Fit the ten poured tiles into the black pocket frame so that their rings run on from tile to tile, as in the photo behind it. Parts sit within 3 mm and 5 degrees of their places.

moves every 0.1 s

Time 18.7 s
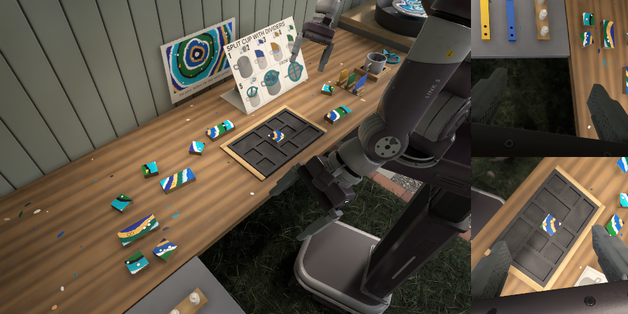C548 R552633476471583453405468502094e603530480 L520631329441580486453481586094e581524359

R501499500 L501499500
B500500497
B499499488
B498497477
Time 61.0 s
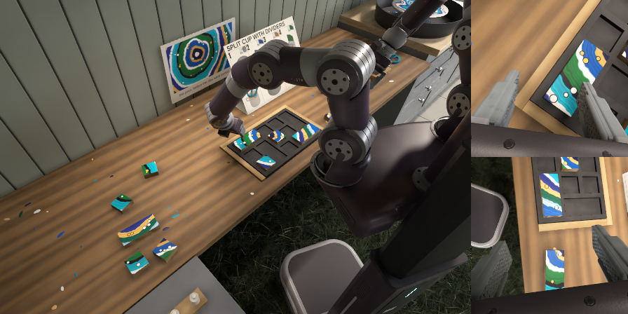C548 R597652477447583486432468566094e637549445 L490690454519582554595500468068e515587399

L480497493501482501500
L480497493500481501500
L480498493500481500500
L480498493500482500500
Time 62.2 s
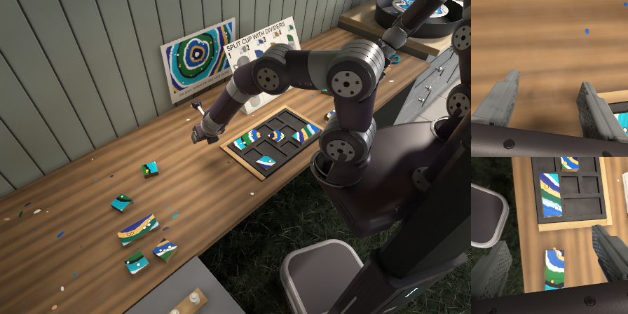C548 R597652477447584486432468566094e637549445 L463689445472582550587500549068e517587394

L480499491500482501500
L480499492500481500500
L480499492500481500500
L481500491500482501500
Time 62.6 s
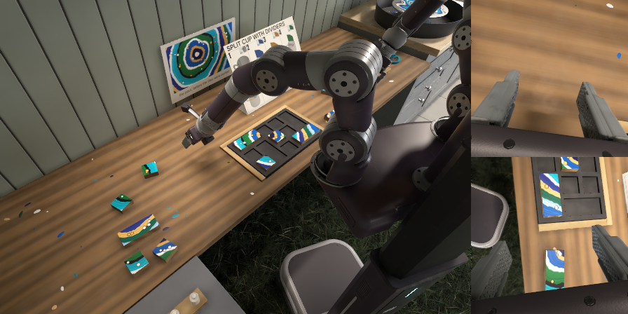C548 R597652477447584486432468566094e637549445 L454689441459582541570500571068e516588395

L481500491500482501500
L481500491500481501500
L481500490500481501500
L481500490500481501500
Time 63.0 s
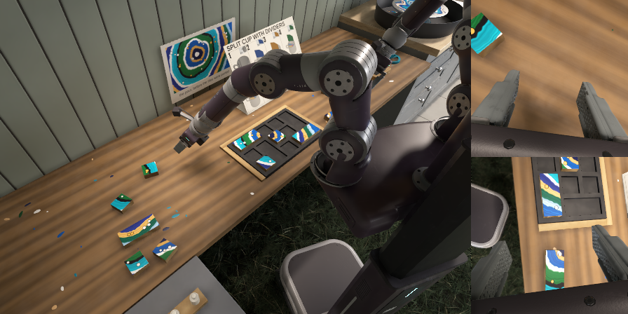C548 R597652477447584486432468566094e637549445 L445690437449581528548500588068e515592396

L481500491500482501500
L482501491500482501500
L481501491500481501500
L481501490500481501500
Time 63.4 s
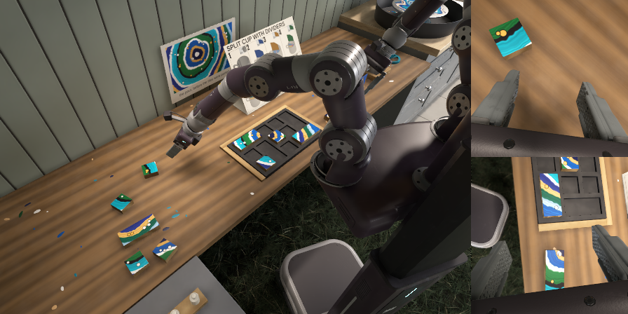C548 R597652477447584486432468566094e637549445 L436691433443581513522500598068e512595399

L482501490500482501500
L482501490500482500500
L482501490500481500500
L483502490500481501500
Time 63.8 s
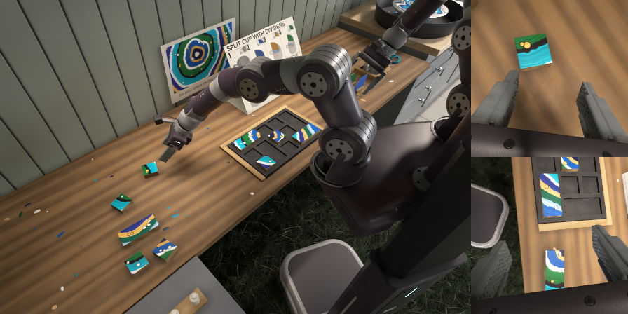C548 R597652477447584486432468566094e637549445 L428692428442581496494500600068e507599403

L483503490500482501500
L483504490500482501500
L485505491500483501500
L489507494500487501500
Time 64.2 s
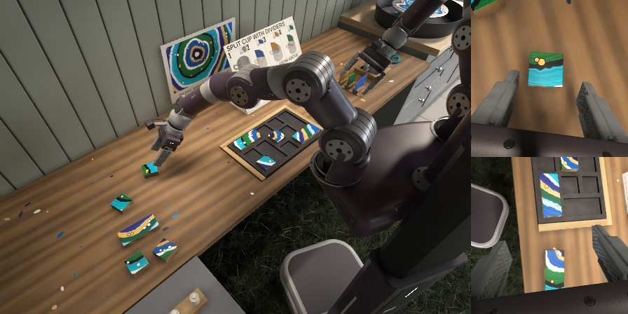C548 R597652477447584486432468566094e637549445 L421695424445581481468500595068e501607406

L493506496500492501500
L497504498
hold
hold
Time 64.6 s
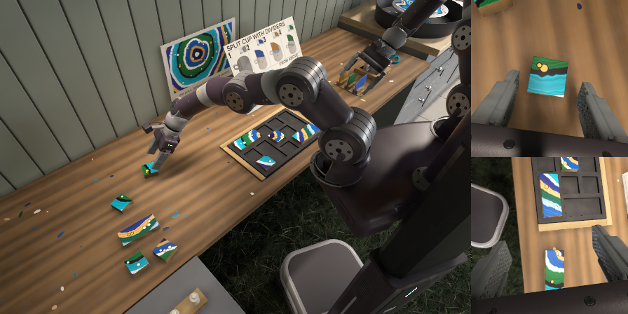C548 R597652477447584486432468566094e637549445 L419697423446581477461500592068e499611407

hold
hold
L495509496500500499500
L489518493
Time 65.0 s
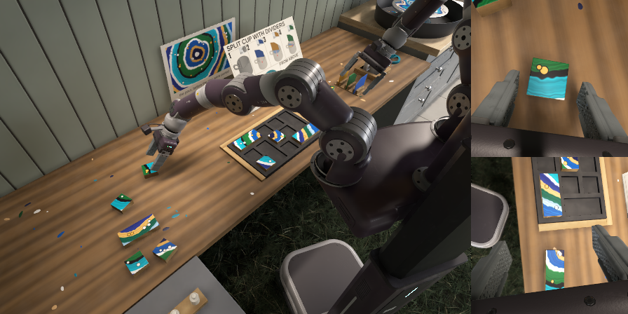C548 R597652477447583486432468566094e637549445 L417700422447581477461501592068e498612407

L488519493
L490515495
L494509497
L498503498500500500460
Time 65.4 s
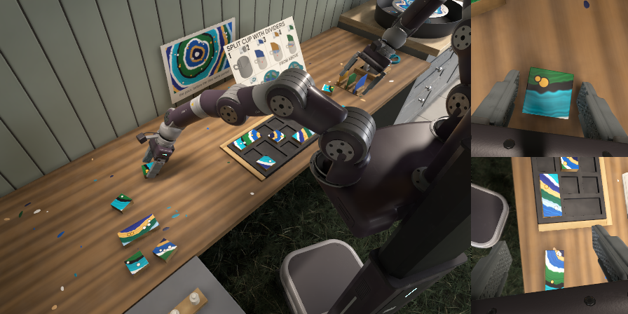C548 R597652477447584486432468566094e637549445 L413706421447582477461501592068e495620406

L500498499500500500460
L501497499500501500460
L501498499500501501490
L501498499500500501490
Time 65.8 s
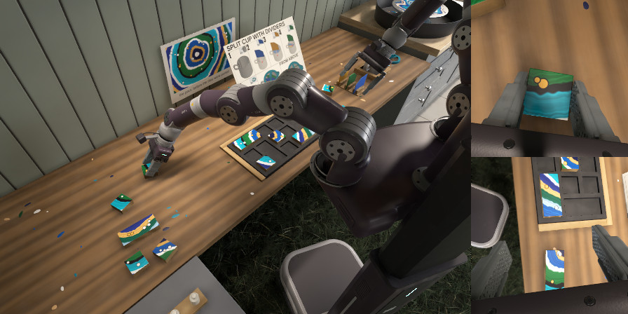C548 R597652477447584486432468566094e637549445 L413706420447581477461501592050e495620406

L501498500500500500490
hold
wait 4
L502498500
hold
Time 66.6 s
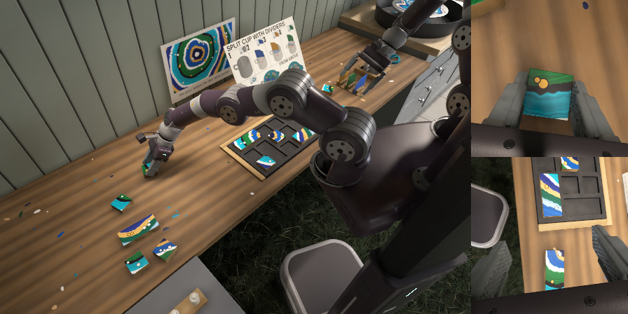C548 R597652477447584486432468566094e637549445 L413706421447582477461501592050e495620406

hold
L501498499
hold
L501496499
L502485499
L502474500
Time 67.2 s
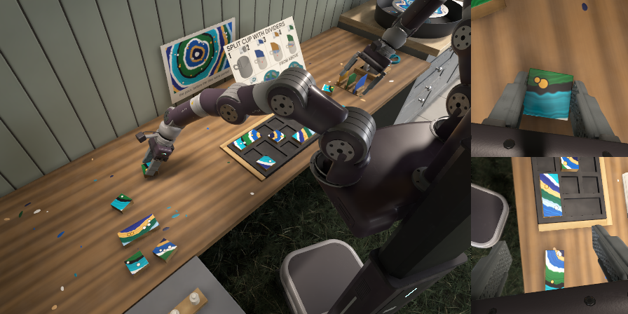C548 R597652477447584486432468566094e637549445 L413703421447581477461501592050e495618406

L507471501500504500500
L511475502500509500500
L516482503500513500500
L520488504500517500500
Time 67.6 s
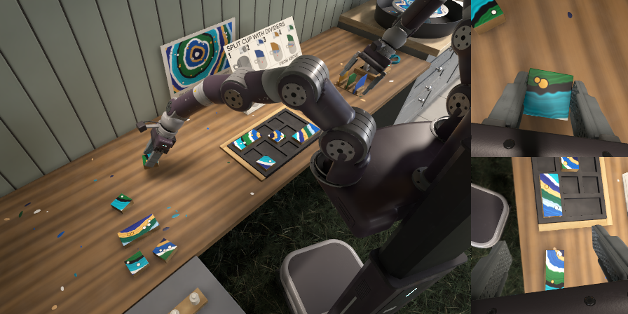C548 R597652477447584486432468566094e637549445 L417693422444581484473500596050e499606404

L522492505500519499500
L523495506499519499500
L523496506500519500500
L523496506500519500500
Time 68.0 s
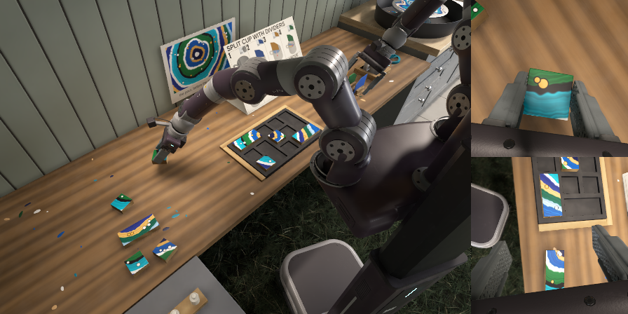C548 R597652477447584486432468566094e637549445 L426691425441581500501501600050e506598400

L523496505500519499500
L523497505500519499500
L523497505500519500500
L524497505500519500500
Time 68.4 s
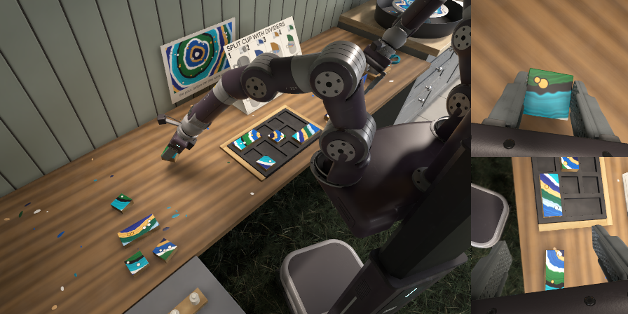C548 R597652477447584486432468566094e637549445 L435689427444581516528501596050e512593395

L524497505500519500500
L524498505500519499500
L524498506500519499500
L524499505500519499500
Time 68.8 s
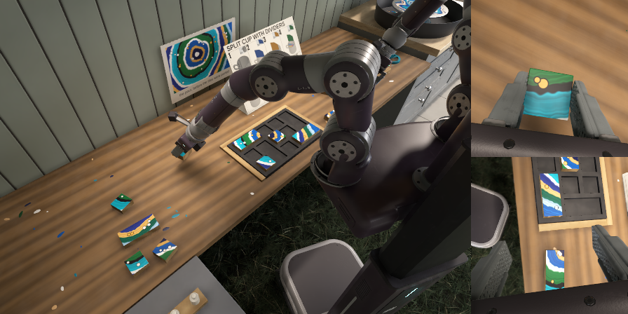C548 R597652477447584486432468566094e637549445 L445688430450581530554501584050e516590392

L524498505501519500500
L525498504500519500500
Re500500500 L525499504500519500500e499492496
L525499505500520499500
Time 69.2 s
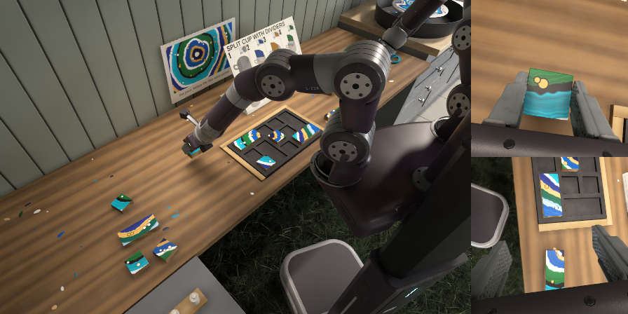C548 R597652477447584486432468566094e637549445 L454688432459581542573502569050e518587389

L524499505500520499500
L525500504500519499500
L525500504500519500500
L525499504500519500500
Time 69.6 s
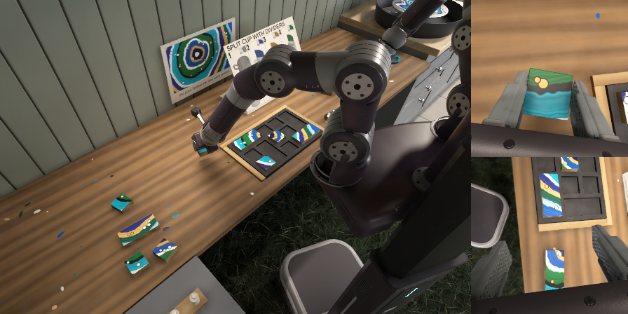C548 R597652477447584486432468566094e637549446 L465688435475581552591501542050e518584388

L525499503500519499500
L526500503500519499500
L525501503501519499500
L525501503501520500500
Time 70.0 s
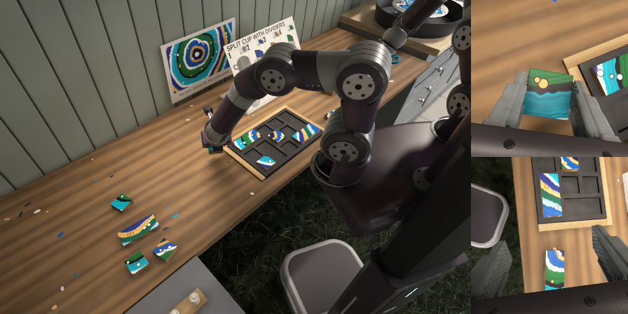C548 R597652477447584486432468566094e637549445 L476688437490581557599501516050e517583388

L525501503500520500500
L526500503500519500500
L526501503500519499500
L525501502500519499500
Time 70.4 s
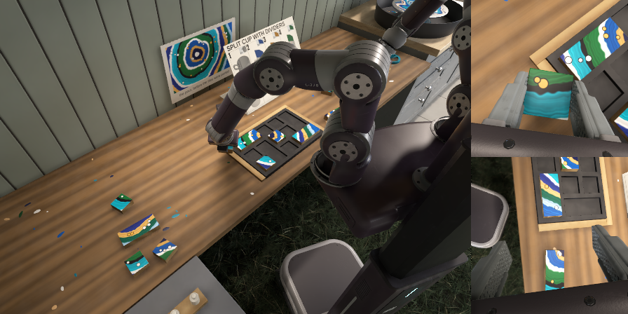C548 R597652477447584486432468566094e637549445 L486689438507581558599501487050e517583389

L525502502500519499500
L525501502500519500500
Re499500500 L525502501500519500500e503505505
L525502501500519500500e503506505
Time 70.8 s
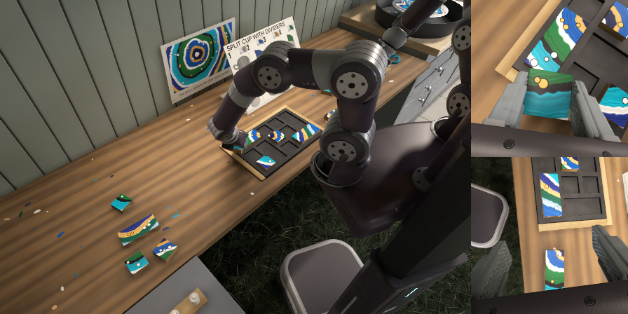C548 R597652477447584486432468566094e637549445 L497690439523581553591501459050e517584391

L524502501500518500500
L524503501500518499500
L522505501500517499500
L519508501500515500500
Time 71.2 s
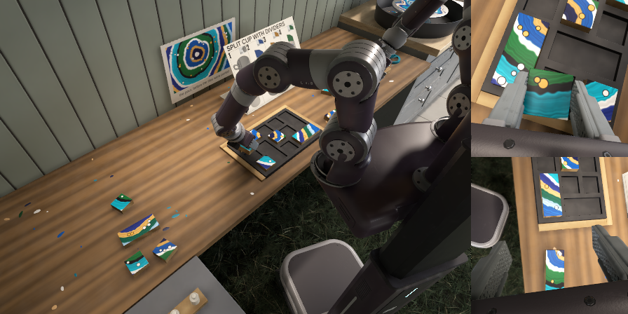C548 R597652477447584486432468566094e637549445 L507692440537581545577500436050e517586395

L515511500500512500500
L510513500500508500500
L505512500
L502509499
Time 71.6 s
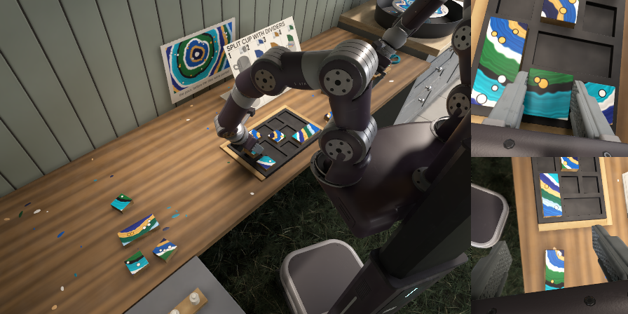C548 R597652478447584486432468566094e637549445 L511697441543581540568500427050e516591398

L501506499
L500503499
hold
hold
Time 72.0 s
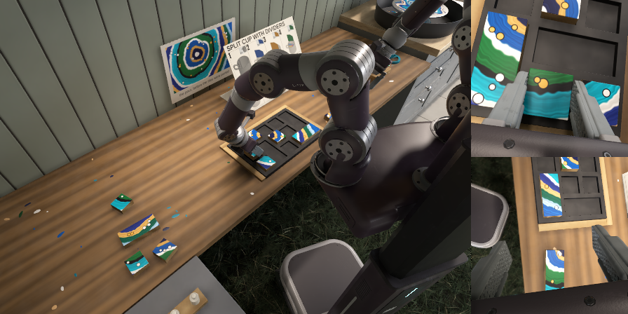C548 R597652477447584486432468566094e637549445 L511699441543581540569500427050e516592398

hold
L501499499500501500500
hold
L501501500
L501503500499500500500
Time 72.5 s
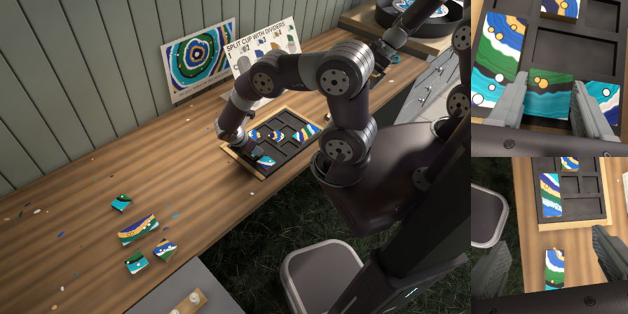C548 R597652477447584486432468566094e637549445 L511700441543581540568500427050e515593398

L501504499
L501505499
L501505499
L501504499
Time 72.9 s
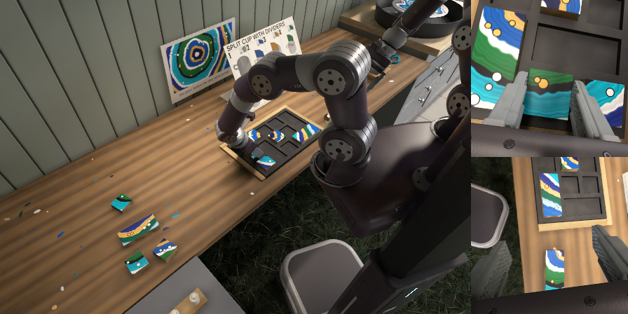C548 R597652477447584486432468566094e637549445 L511702441543581539568499427050e515594399

L501504499
hold
L501499499
hold
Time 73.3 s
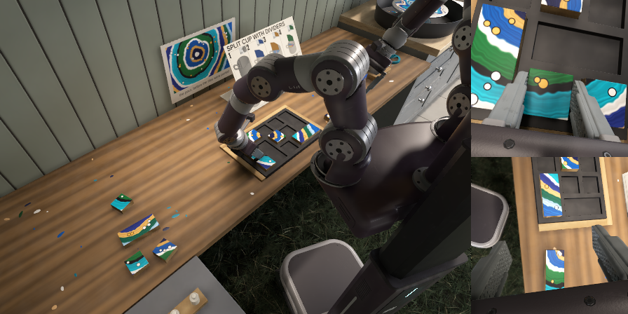C548 R597652477447584486432468566094e637549445 L511703441543581539568499427050e514595399

hold
hold
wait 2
L500499499500500500510
L500499499500500500505
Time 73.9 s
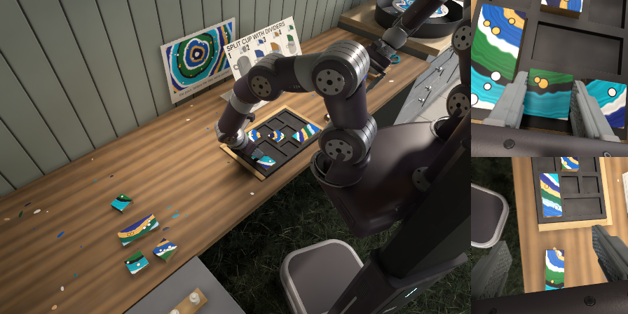C548 R597652478447584486432468566094e637549445 L511703441543581539568499427050e514595399

hold
hold
L501498500
R507501501499504499500 L501488500
R515504504498509498500 L500477499
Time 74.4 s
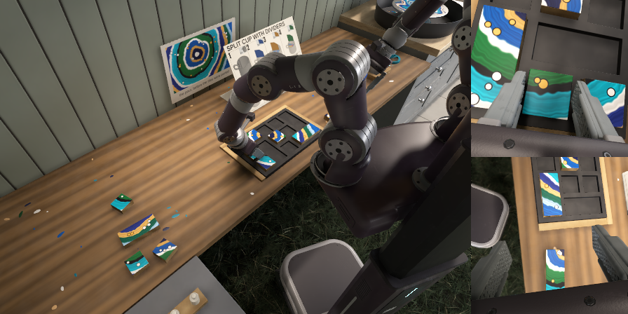C548 R598652478447584486433469568094e638549445 L511701441543581539568499427055e515593399

R521506505497513498500 L494473495500496500500
R525508506496516498500 L485475491500492500500
R526508507495517497500 L474481486500487500500
R526509508495517497500 L466487483500483500513
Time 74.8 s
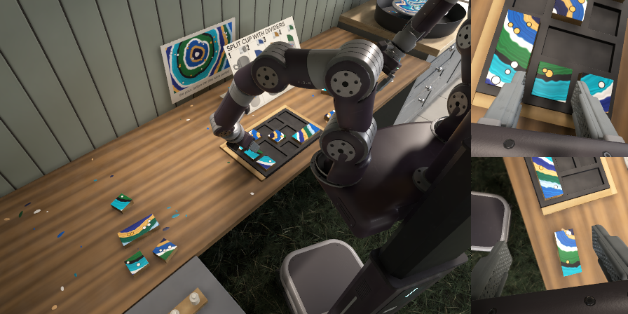C548 R608656481447585493450476583094e642550447 L505691437538582544576500435055e516586394

R525511508495517497500 L462491482500481500500
R526512507495517498500 L461493481500481500500
R526511508496517498500 L461495481500481500500
R526512508495517498500 L461496481500481500500
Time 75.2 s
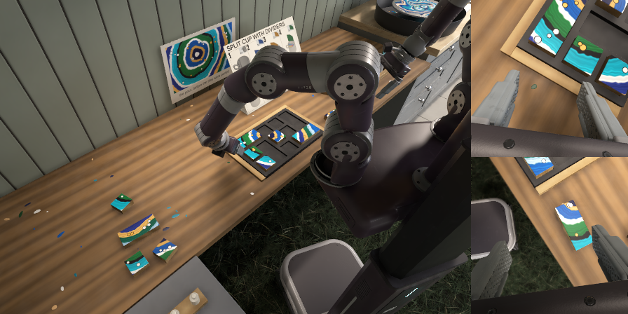C548 R619661485449586500472484595094e648552450 L488688429525581553591499459068e512584386

R526513507495517499500 L461497480500481501500
R526513507495517500500 L461497480500481501500
R526514507495517500500 L461497480500480501500
R526515507495517500500 L461498480500480500500
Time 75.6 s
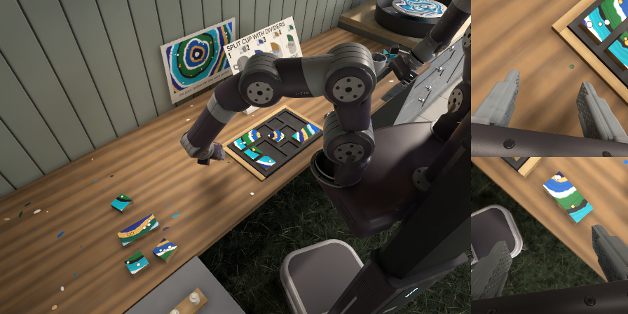C548 R630667488450586506497492600094e655556455 L471687421508581558599500486068e508585380

R526515507495517500500 L461499479500481500500
R525515507495516500500 L461500479500481501500
R521513505496513500500 L461500479500480501500
R515509504498509500500 L461500479500480501500
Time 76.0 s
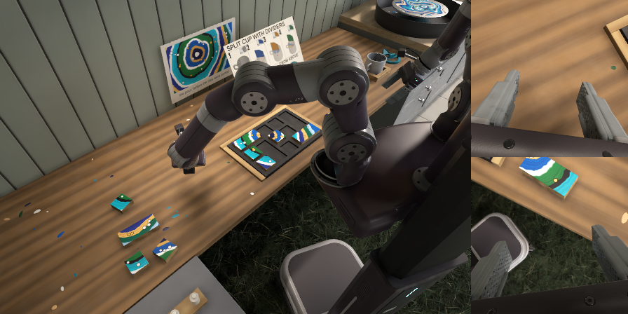C548 R640674492451586511520500598094e662561458 L454687413492581558599499515068e504587375

R508504502499505500500 L461501478500481501500
L460502478500480501500
L460503478500480501500
L461503478500480501500
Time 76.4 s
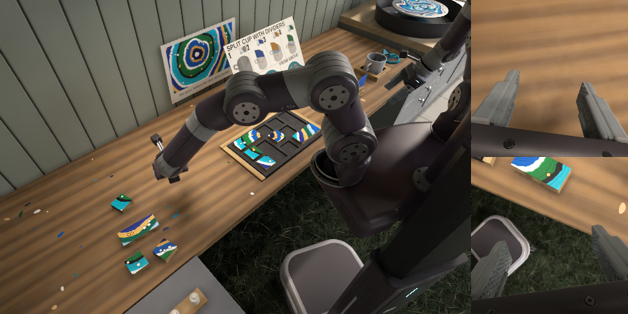C548 R642675492451586512525501597094e663562459 L437688403476581553591499542068e499591372

L461503478500480501500
R501500499 L462504478500480501500
L462505478500481501500
L461505478500481501500
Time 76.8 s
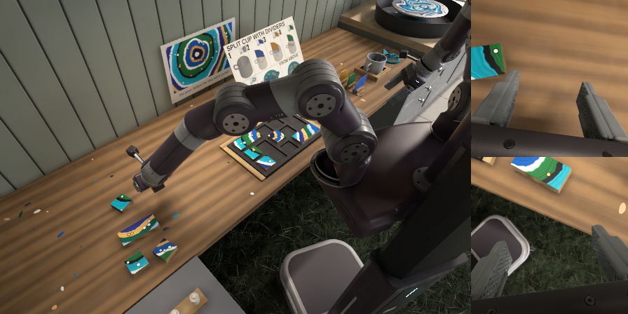C548 R642675492451586512525501597094e663562459 L421690394462581545575499566068e493596369

L461507477500480501500
L463509477500480502500
L470510481500484502500
L479510487500489501500
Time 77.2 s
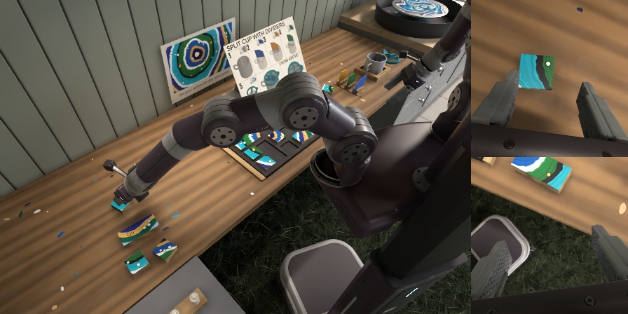C548 R642675492451587512525501597094e663562459 L406695385451581533556499583068e487603368

L489507493499494501500
L497503497499497501500
hold
L501499500
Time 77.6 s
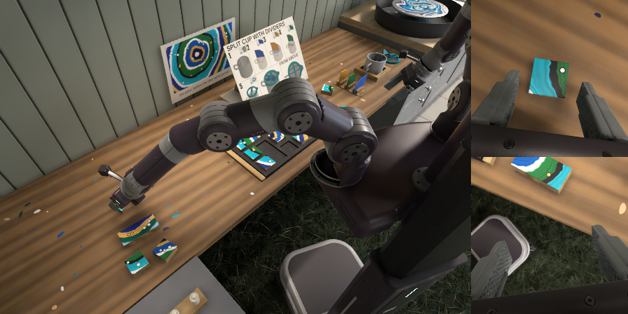C548 R642675492451587512525500597094e663562459 L403697383449581530551500586068e486605368

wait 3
L501499499
R502499499
hold
R502499499
